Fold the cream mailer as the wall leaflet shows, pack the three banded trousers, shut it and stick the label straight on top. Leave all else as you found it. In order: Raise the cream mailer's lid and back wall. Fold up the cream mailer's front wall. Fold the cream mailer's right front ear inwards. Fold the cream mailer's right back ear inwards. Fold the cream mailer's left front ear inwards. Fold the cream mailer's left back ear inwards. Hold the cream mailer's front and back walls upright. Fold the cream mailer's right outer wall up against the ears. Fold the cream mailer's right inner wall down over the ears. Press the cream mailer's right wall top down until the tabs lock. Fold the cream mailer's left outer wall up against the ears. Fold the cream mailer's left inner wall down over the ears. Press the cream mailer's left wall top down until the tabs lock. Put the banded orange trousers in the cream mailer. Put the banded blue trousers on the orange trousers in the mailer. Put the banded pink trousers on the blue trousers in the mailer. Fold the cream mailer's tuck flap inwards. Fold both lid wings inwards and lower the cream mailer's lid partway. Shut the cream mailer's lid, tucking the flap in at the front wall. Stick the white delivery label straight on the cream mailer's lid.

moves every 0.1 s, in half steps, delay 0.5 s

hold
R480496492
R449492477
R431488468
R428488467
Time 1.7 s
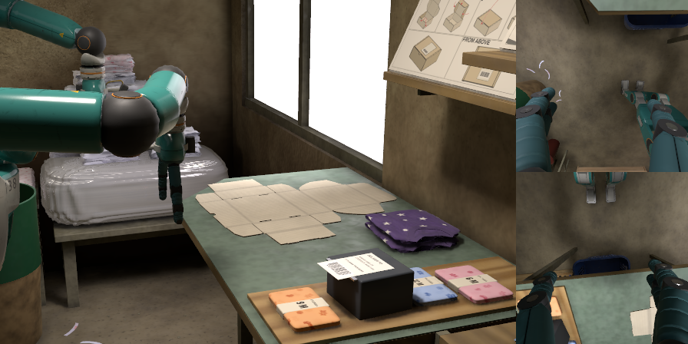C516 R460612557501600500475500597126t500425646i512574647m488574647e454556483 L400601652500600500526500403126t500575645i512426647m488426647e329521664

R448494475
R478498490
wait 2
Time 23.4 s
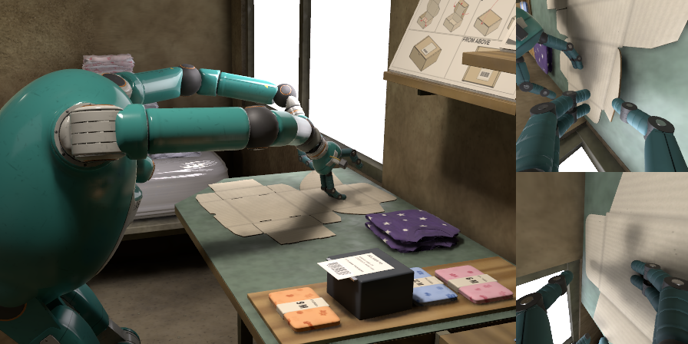C516 R563636682561567543446575461083t500449646i512549647m488549647e500581589 L542634715537575445459567562031t500524646i512475646m488475646e447578743

Ri500524495 L514518477
Rm500522496 L516508468498500500500
R497532496t500502500i500514499m500512499 L518504464495500497500t500498500i500502500m500502500
R485514487497502505500t500506500i500500501m500499501e504490489 L512502475495504497500t500498500
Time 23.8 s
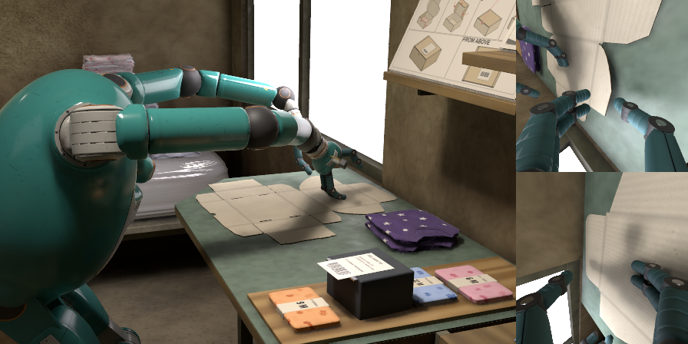C516 R563636682561567543446575461083t500449646i512549647m488550646e500581589 L539641721535578448457562565033t500526646i512475646m488475646e447580743

R468492473494506509500t500517499i500489500m500488500 L506500491495506497500t500489497i500509498m500509498
R450482463492510512500t500526496i500481498m500480498 L502498500495508497500t500480492i500515495m500515495
R432486454494512511500t500531493i500473496m500474496 L496498501496510499500t500475487i500520492m500520492
R416498447494512511500t500529491i500472494m500473494 L496498501496510499500t500481490
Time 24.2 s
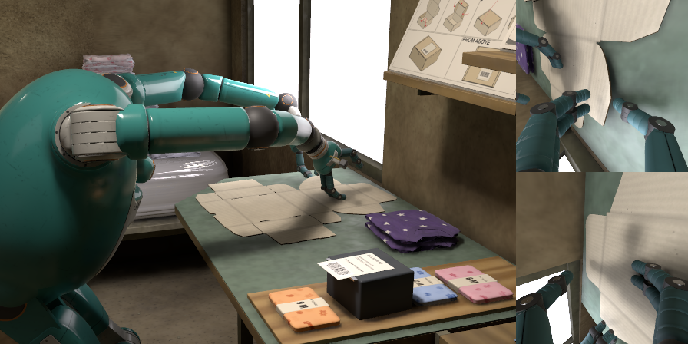C516 R563636682561566543446575461084t500449646i512550646m488550646e500581589 L542644715535578448457563565032t500524645i512475646m488475646e449581742

R410504444492512512500t500495503i500500502m500500502 L498500500498508498500t500485491i500512495m500514494
R404508445492512512500i500506503m500506503e506474468 L500502502498508498500
R398510444494512511500t500489506i500504504m500504504e505478471 L498500502498510498500t500482491i500517494m500518493
R397510442494512511500t500502501i500497500m500497500e503486475 L498500502496510499500i500517493
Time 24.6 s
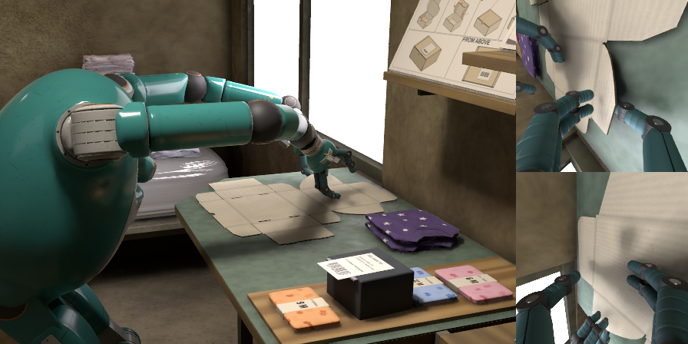C516 R555635675558572537439569461049t500470644i512536646m488535646e503574582 L543644713534575443462566565007t500510641i512486644m488486644e451583741

R400510444494510509500t500501500i500499500m500499500e502488479 L500498500496508499500m500518493
R404514447495506507500t500505500i500495500m500495500 L498502500498506498500t500480489i500519491m500519492
R409514448495504507500t500504500i500493500m500493500 Lt500480488m500519491
R422514454m500490500 Lt500479488i500520490m500520491
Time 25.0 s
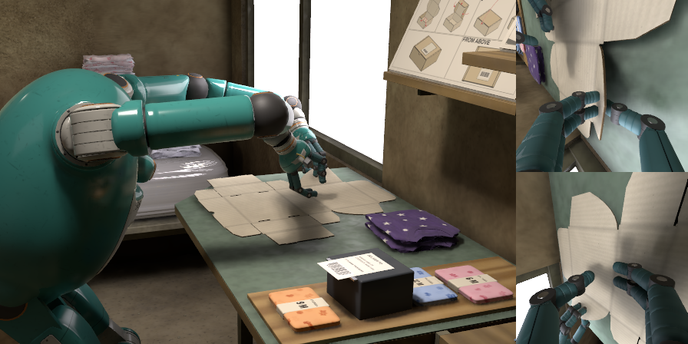C516 R535636663555578529430562464037t500474645i512527646m488527646e505570574 L542643713530573439467568566000t500506639i512490642m488490642e452585740

R438514463497502505500t500505500i500495500m500495500e501502496
R461520477t500504500i500495500m500495500 Lt500479487i500521489m500521490
R480526490t500504500i500495500m500495500
R491530496t500504500i500495500
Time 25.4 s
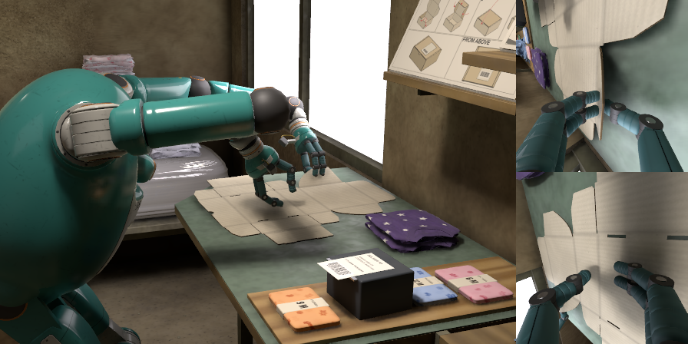C516 R513638651552582524425557467030t500477645i512523647m488524647e505569570 L542643713528571436472570565000t500505640i512490644m488491644e453586738

R498530498t500504499i500497499m500497499
R502524500t500513495i500492497m500492497
Rt500521490i500489496m500489496
R506516501m500491496
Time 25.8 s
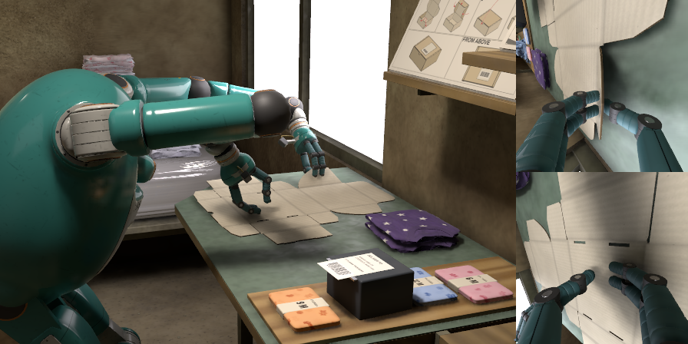C516 R502642645550584522423555467017t500482645i512516647m488516647e505571570 L542643713528571436472570565000t500505641i512491644m488491644e453586739

Rt500492504i500509504m500509504
Ri500512505m500512505
Rt500492504i500514506m500514506 L494480499508500488500
Ri500515506m500515506 L485454495517500470500
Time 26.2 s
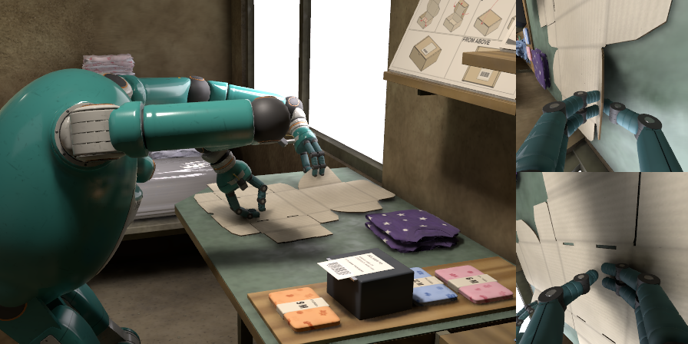C516 R500645644550584522423554467000t500492643i512505643m488505643e505573570 L542643713529571436472570566000t500505641i512491644m488491644e453586738

Ri500516506m500516506 L472436493520502453500
Ri500517506m500516506 L464430491518504446500
Ri500518506m500517506 L457432488515504440500
Ri500519506m500519506 L452436485510508437500i500522488m500521489
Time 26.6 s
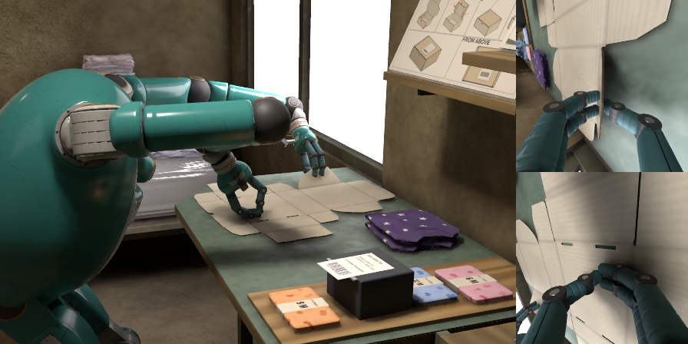C516 R501645644550584522423554467000t500489644i512504643m488504643e505573570 L542643713529572437472570566000t500505641i512491644m488491644e451584740

Ri500520506m500520506 L453448487509510443500
Ri500521506m500520506 L459462488509510453500
Ri500522506m500521506 L463470489508510458500
Ri500522506m500521506e500510502 L465474488507510460500e451504507
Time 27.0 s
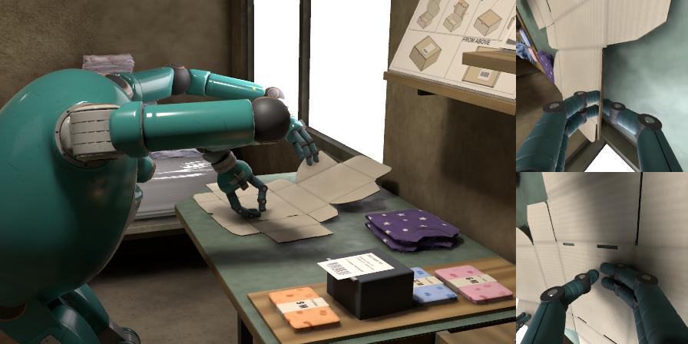C516 R501645645550584522423555467002t500487645i512506644m488506644e505573570 L536629711553565445498565576000t500505641i512491644m488491644e429575752

Ri500523506m500522506 L465480488507510464500e458508504
R501522496498500502500i500523507m500522507e500512500 L465482488507512464500e460518504
R499522496498500500500t500501499i500512504m500512504e500510502 L463484487507514462500e458530504
R495524495500500492500t500505498i500502501m500502501e500514510 L452488483509520453500e452554503
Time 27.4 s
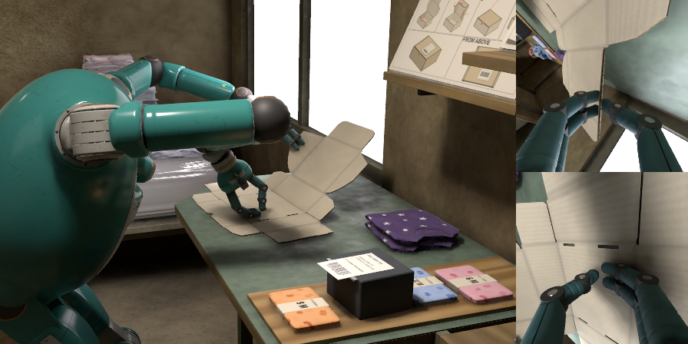C516 R501645645551583522424555467004t500487646i512507645m488508645e505573570 L526619708572543445528554579000t500505641i512491644m488491644e413573755

R491524494505502485500t500510496i500497499m500496499e499522516 L441494481514526446500
R489520494508502480500t500516493i500493497m500493497e497524519 L440500483518528444500
R489518494508500478500t500516492i500493497m500493497 L439504481520528445500
R489516496508500478500t500516492i500494497m500493497 L441506481522532447500t500480488
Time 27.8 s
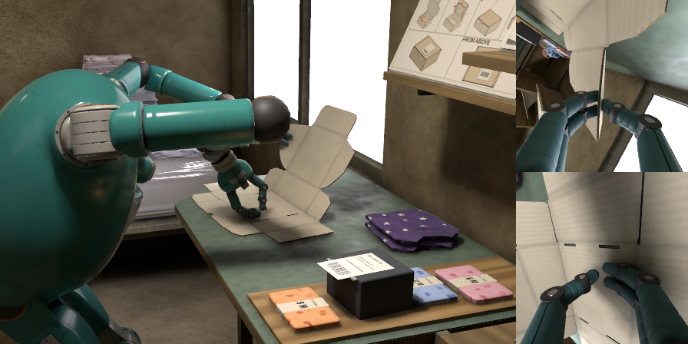C516 R501644645551583523424556467005t500487646i512509645m488510645e505572570 L518615705577526441547540579000t500505640i512491644m488492644e403576756

R489516496506502480500t500510496i500499501m500499501 L443510480525534448500
R491516498504502489500t500503499i500505503m500505503 L445518480527532450500
Rt500499501i500509504m500509504 L447524480531530451500
L450530481534528455500t500481489i500523486
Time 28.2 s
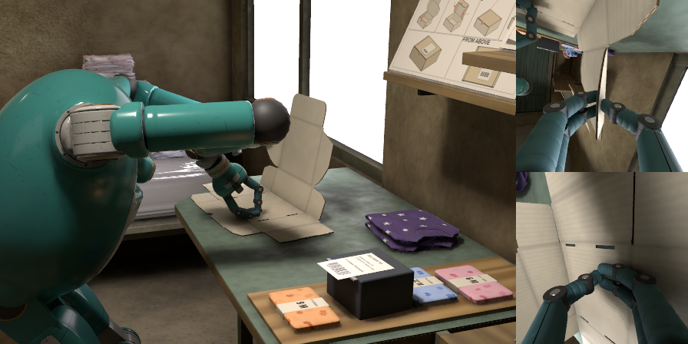C516 R499645644560575526431566470000t500494643i512500642m488501642e505575573 L506613700570504429571508570000t500505640i512491644m488492644e393592755

L454534482536528456500
L458540484541528458500
L465542486543526461500
L472540491539520468500e501480506
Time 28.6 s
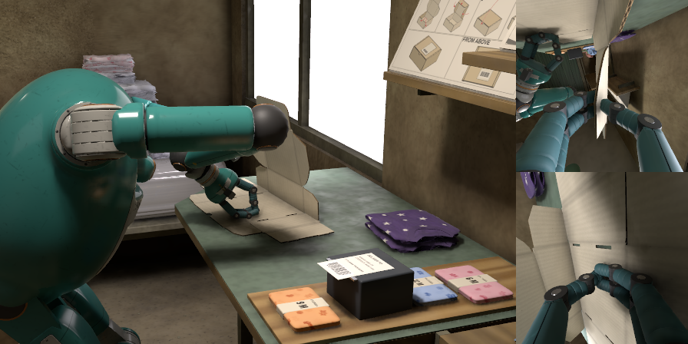C516 R498645644568567529439574474000t500492644i512498642m488498642e504578576 L492615695551496414580466549000t500504640i512491645m488492644e391601754

L481534496532514474500m500522487e501478506
L492522502520506486500e500490502
L505506507504500499500e504496501
R500516498 L521484512483492519500
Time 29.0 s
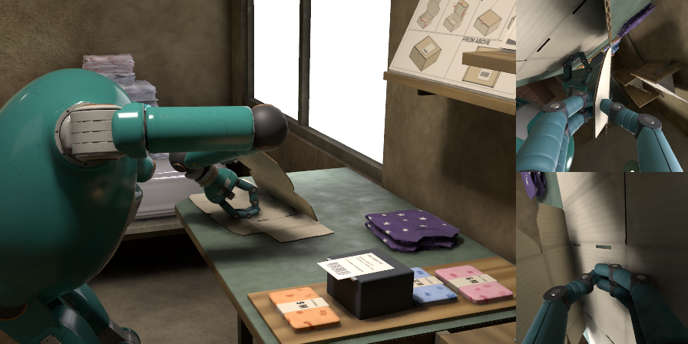C516 R498645644569567529439575474000t500491645i512498643m488498642e504578576 L481622690531508405570430517000t500504640i512491645m488491645e391601754

L536468520468484535500
L545464524462480544500
L550466525460476548500t500482490i500524486
L554468526463472550500
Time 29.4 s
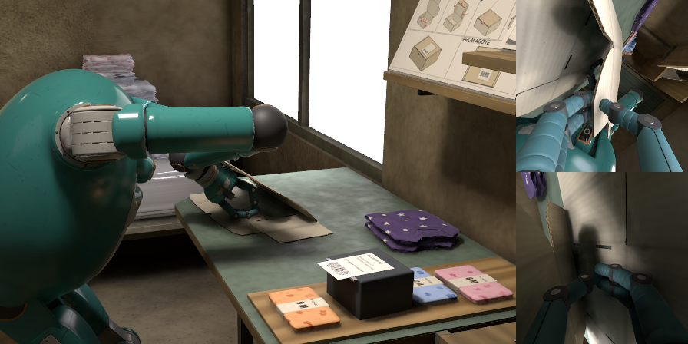C516 R497645644568567529439575474000t500491645i512498643m488499642e504578577 L477628689525521405558419497000t500504640i512491645m488491645e391599754

Rt500501499 L558470526463472550500
Ri500510503 L560476525465470552500
L562480525469468551500
L561486523473470550500
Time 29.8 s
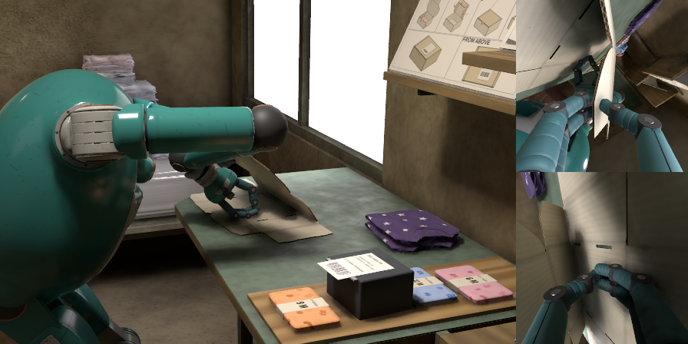C516 R497645644568567529438574474000t500491645i512498643m488499642e504578577 L484621692532506405576438521000t500504640i512491645m488491645e394600754

L559492521476474547500t500487494i500518491m500516492
L550496519483482538500t500496498i500506498m500505498
L541498514489490529500t500501500i500499500m500499500
L531502510493496518500t500502500i500498500m500498500
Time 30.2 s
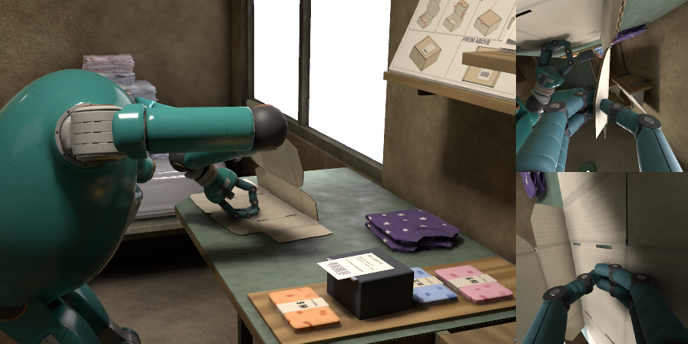C516 R497645644568567529438574474000t500491644i512498642m488498642e504578576 L496614697550498414584478550000t500504640i512491645m488492645e395597755

L520502506496500511500t500503500i500497500m500497500
L512502508498500509500t500504501i500496500m500495500
L501500516498500509500t500518503i500486501m500485501
L479500539t500522504i500484501m500483501
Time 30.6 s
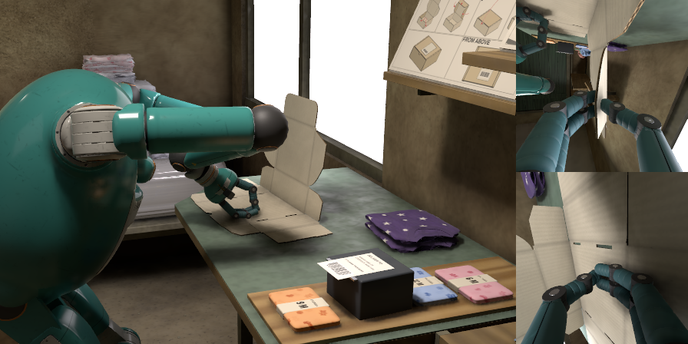C516 R498645644568567529438574474000t500491644i512498642m488498642e504578576 L508613702564504423576513564000t500505641i512490645m488491645e400590756

R500512498i500510504m500510504 L456496557500500502500t500509503i500496501m500495501
R500494498497498505500t500499500i500511504m500511504 L442496558508504500500t500509501i500493500m500493500e464434503
R502476498496498511500t500497501i500513505m500513504 L438496551518510501500t500502500i500498500m500498500e481412496
R500460500493500516500t500488501i500518503m500518503 L448498535532518498500t500508500i500492500m500492500e504408491
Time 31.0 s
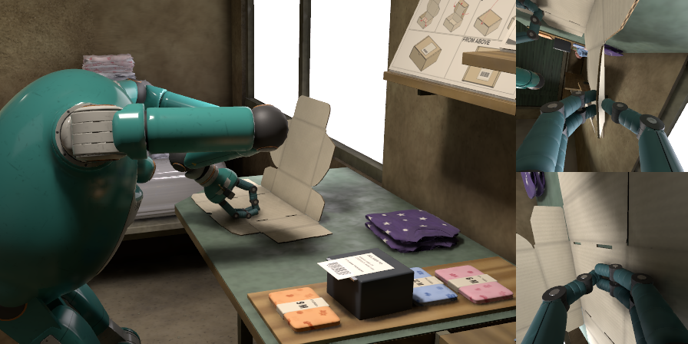C516 R498645644568567529438574474000t500491644i512498642m488498642e504578576 L512613704564507423574522563006t500509642i512486646m488487645e403588756

R496454501490500520500 L464502515544526494500e512430490
R489454504488500525500t500493500i500508500m500507500 L474500505553532492500t500506500i500494500m500494500e504458491
R478462504489500529500t500491500i500510500m500510500 L476502501561534490500
R472476503491500526500 L477506498564536492500t500504500i500496500m500496500
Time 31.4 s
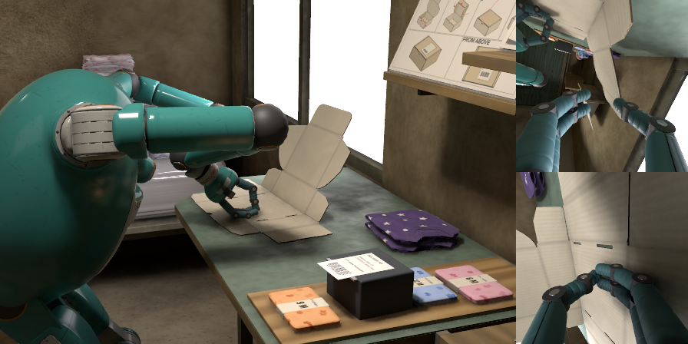C516 R497644644566569528436572472000t500491644i512505645m488505645e505575575 L502613716562511422575521563035t500526645i512475647m488475646e396574756

R484488501494500513500m500506500 L483506497564534492500
Ri500502500 L489506496553528492500
Rt500500501 L496504499530516496500
L498502500
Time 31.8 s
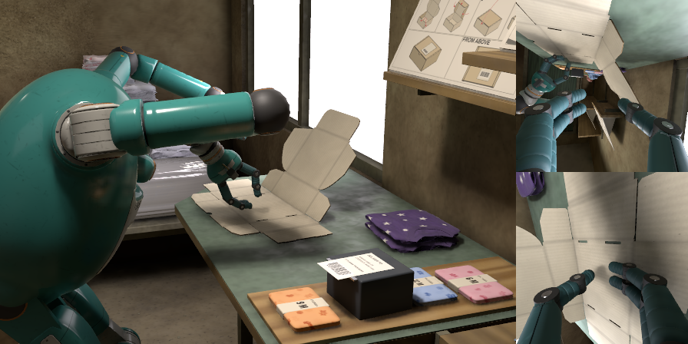C516 R495634644554581523425558468022t500480645i512519646m488518646e505566572 L493613719547537420587497550048t500533645i512468647m488468646e397564754

Rt500501500
hold
R487498494
R457494480e498488509
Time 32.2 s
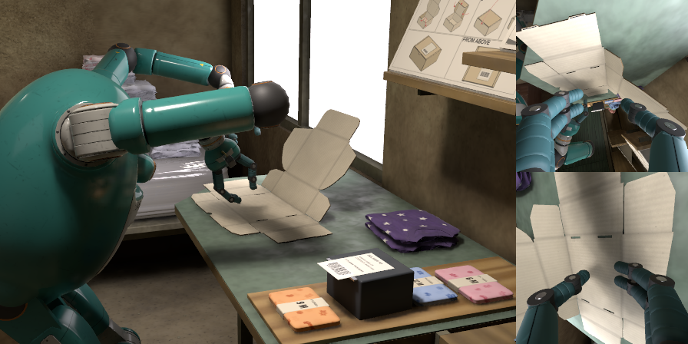C516 R492632644546586520421550466035t500473645i512525646m488525647e505565572 L490615719533566432594476523054t500536645i512465647m488465646e397562754

R435490470e495486517
R428490467e494490523
R442492474e494492523
R471496487
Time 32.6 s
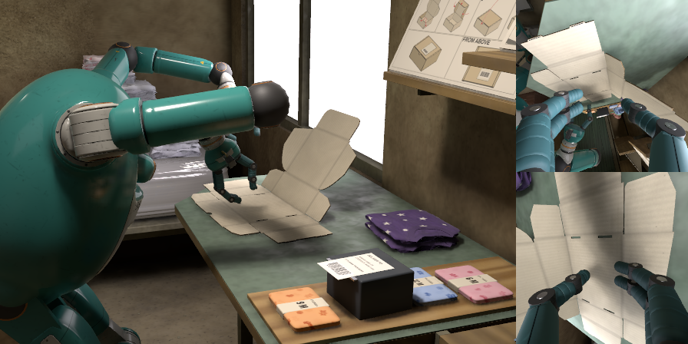C516 R492632644546586520421550466034t500474646i512525646m488525647e505565572 L490615719532567433595476522054t500536645i512465647m488465646e398562754

hold
R500500500
hold
B499499500
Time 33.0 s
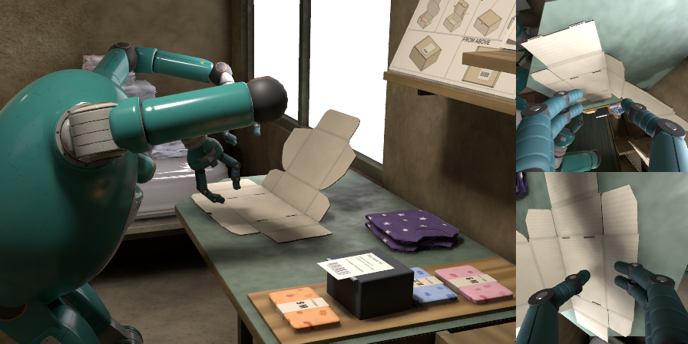C516 R478630638546586520421551466034t500474645i512525646m488525647e503563576 L490615719532567433595476522054t500536645i512465647m488465646e398562754

B497494502
B494486505
B491478508
B489472510
B487470511
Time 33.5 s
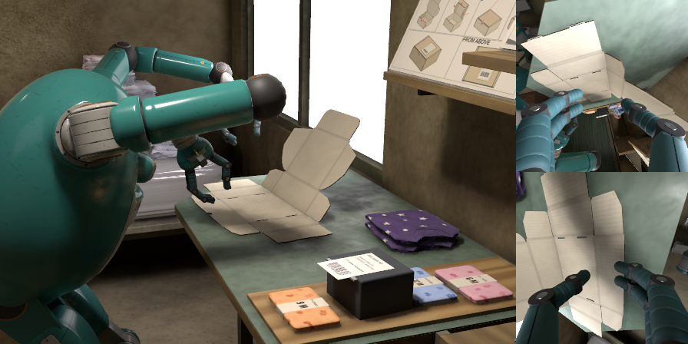C516 R476630637546586520421550466034t500474645i512525646m488525647e503562577 L490615719532567433595476522054t500536645i512465647m488465646e398562754

B487470510
B488472510
B490476509
B493483506
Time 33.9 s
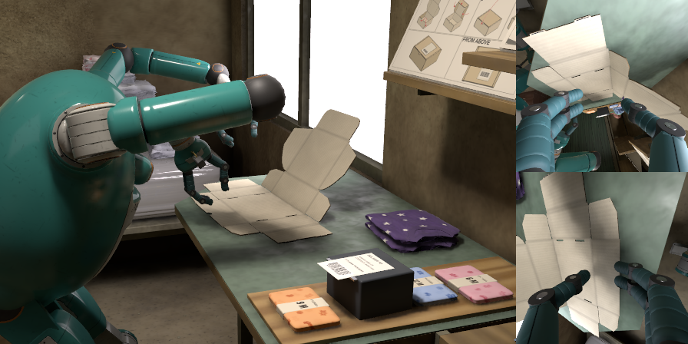C516 R474630631546586521421550465034t500474645i512525646m488525647e502562570 L486615713533567433594476523054t500536645i512465647m488465646e393562745

B496491503
hold
hold
hold
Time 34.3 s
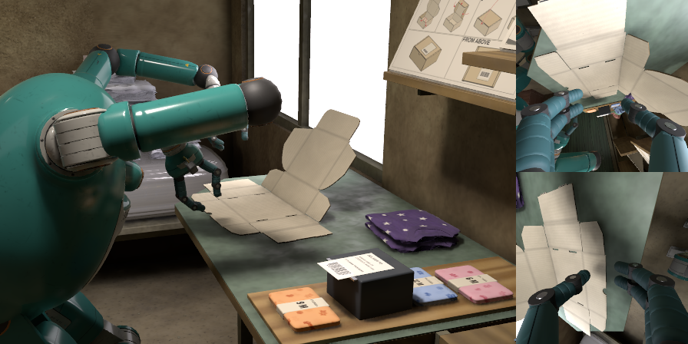C516 R471630620545586522422550462034t500474645i512525646m488525647e500563560 L480615702536567435593476526054t500536645i512465647m488465646e386562731

hold
hold
hold
hold
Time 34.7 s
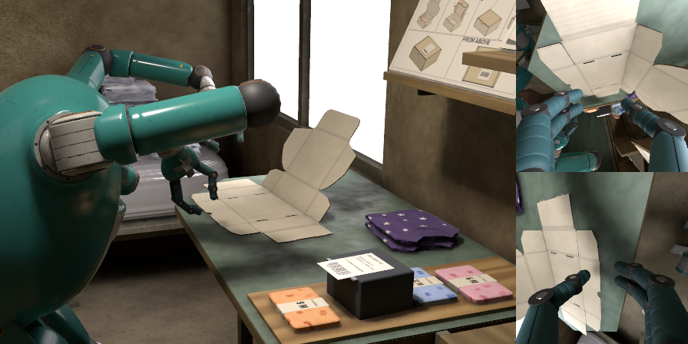C516 R470630617545586523423550461034t500474645i512525646m488525647e500563558 L478615699536567435593476527054t500536645i512465647m488465646e384562729

R501508526500502498500 L500506498524516489500t500504500i500497500m500496500
R502514553502502498500 L501510496551532478500i500496500m500495500
R503520569501502496500 L503514493560538474500t500507500i500493500m500493500
R504522573503504495500 L500516492561538476500t500504500i500496500m500496500
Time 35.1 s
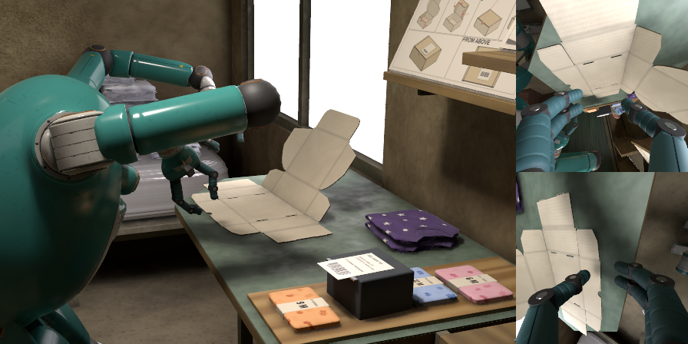C516 R470630617545586523423550461034t500474645i512525646m488525647e500563558 L478615700536567435593476527054t500536645i512465647m488465646e384562729

R503518567503504495500e479512551 L502520489559538478500t500507500i500492500m500493500
R502514555e481506540 L504524487560540482500t500503500i500496500m500497500
R502508530502500498500 L505530483559542487500t500509500i500491500m500491500
R500504508 L510534478557544489500t500503500i500497500m500497500
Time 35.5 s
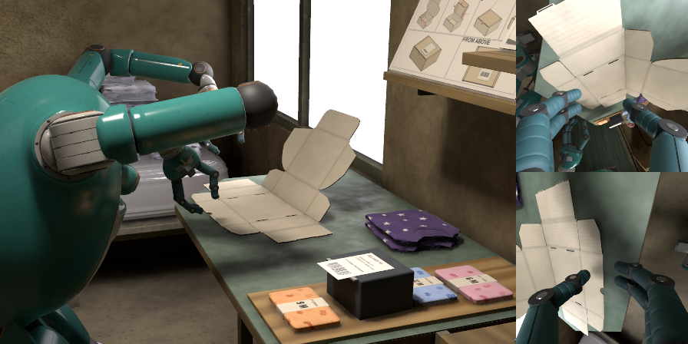C516 R470632626547585522423552463034t500474645i512525646m488525647e498565566 L479617699534580450592460499062t500540645i512461647m488461646e384562729

L531538461558544493500t500510500i500490500m500490500
L551546445559544499500t500503500i500497500m500497500e632398436
L567546434554540504500t500509500i500490500m500490500e659420415
L572544429544532506500t500502500i500498500m500498500e654460409
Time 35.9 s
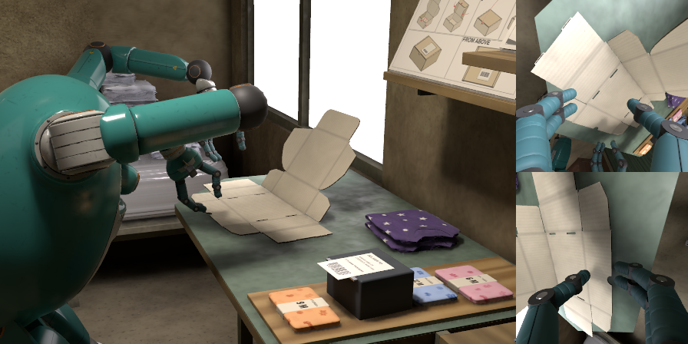C516 R471636638550584522424554465034t500474645i512525646m488525647e494568575 L479623697535591478578459453075t500546645i512455647m488455646e388558728

L561538437531524504500t500507500i500493500m500493500e621498428
L546528453523518504500t500505500e582532462
L528514474513508504500e543536490
L509506492m500498500
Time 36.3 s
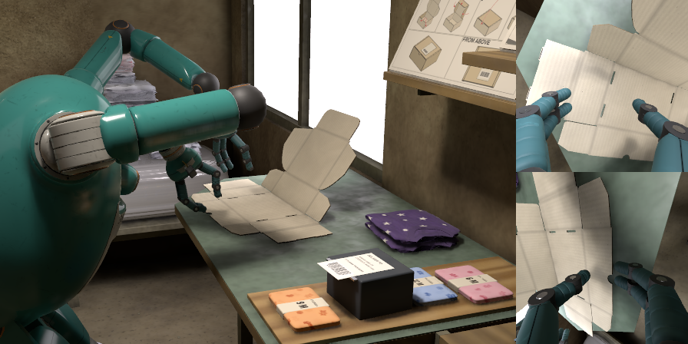C516 R471636638550584523424555465034t500474645i512525646m488525647e494567575 L489632687533594507555487418089t500554645i512447647m488447647e413540715

hold
hold
R504516501 L502512498e503512506
R507530503502502498500 L504528497e508530511
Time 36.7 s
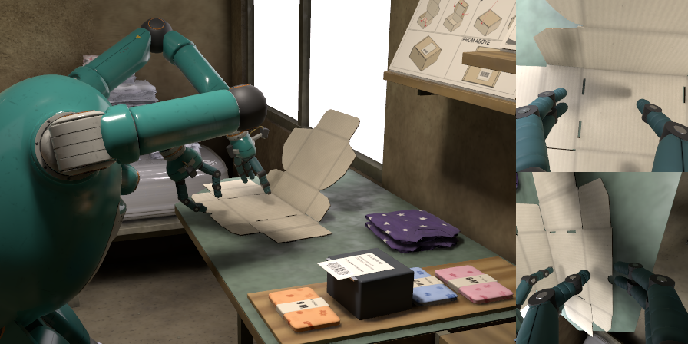C516 R471636638550584523424555465034t500474645i512525646m488525647e494568575 L500639677531593521544505410102t500560645i512441647m488441647e433544705

R507530503 L504534497e510540512
R504522501 L504532497e507536513
R502518502 L504526497e508536509
R505518503 L502524498e504530509
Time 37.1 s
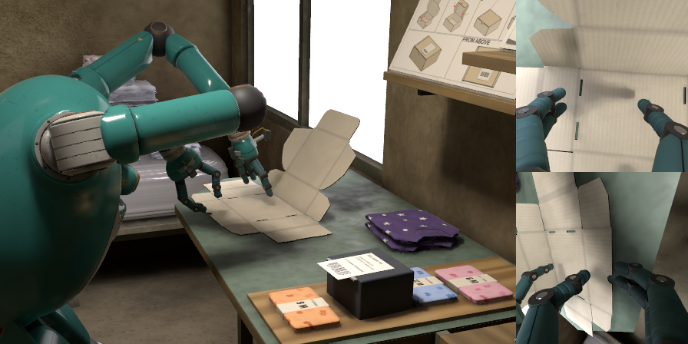C516 R471637638550584523424555465034t500474645i512525646m488525647e494568575 L500639677532593521544505410103t500561645i512441647m488440647e434545706

R516510507501500496500 L500522500e503518506
R527506511503500493500 Le506510499
R529506513504500491500 Lt500503500
R529504511504500491500i500502501m500502501
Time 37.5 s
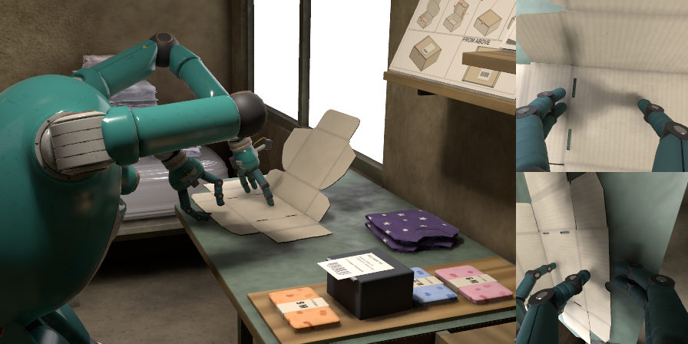C516 R472642638551583523424556466034t500474645i512525646m488525647e494572576 L501645676532593520544504410103t500560645i512441647m488440647e435553708

R522498508504500489500i500503502m500503502 Lt500504501m500502501
R518494507506500489500 Lt500504500m500503501
R513492504507502484500 Lt500505500
R509490502510502478500i500497500m500497500 Lm500503501
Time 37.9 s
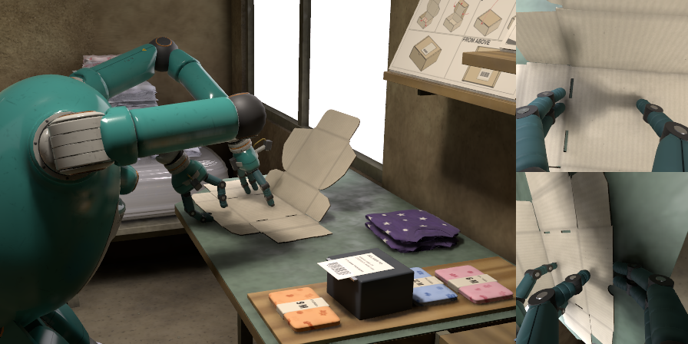C516 R475643640554581524427559467032t500474645i512523645m488523645e494572576 L501645675533592520543504410102t500559645i512441647m488438646e435555709

R507484503510500478500i500495500m500495500
R509478502507500482500i500493499m500492499 Lt500505500
R513474506i500491499m500491499
R516474507503502495500i500489498m500489498 Lm500503502
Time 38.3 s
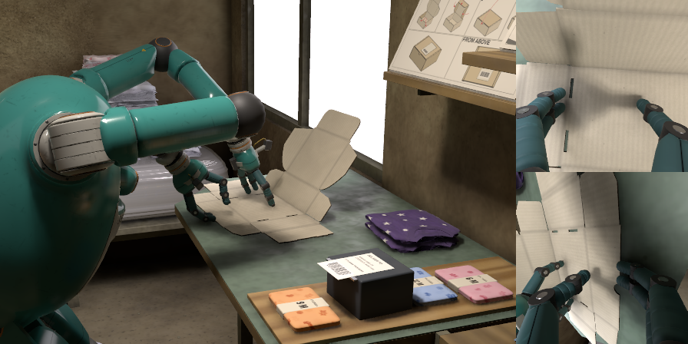C516 R476641640559576527431565468039t500474645i512530648m488530648e493571577 L501645676533592520544503410103t500559646i512441647m488439646e435555709

R520472508502502500500i500488497m500488497 Lt500505499
R522474510500502502500i500488497m500488497e507476484 Lt500505499
R511488506499500504500i500500499m500499499e502482491 Lm500503501
Ri500504501m500503501e500492498 Lt500506499
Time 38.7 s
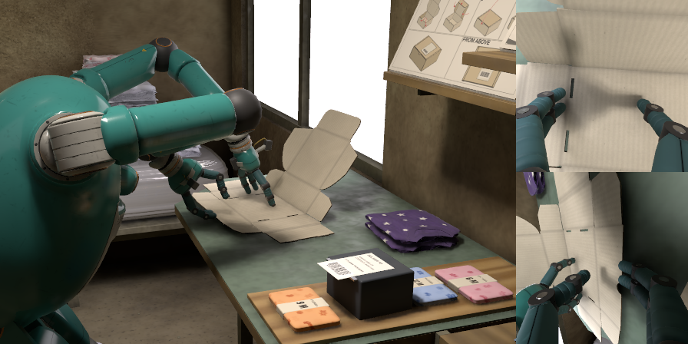C516 R476637640566568530438573471040t500474645i512531648m488532648e491570580 L501645676533592520544503410103t500560646i512441647m488439646e435555709

Rm500504501
Rm500503501
hold
hold
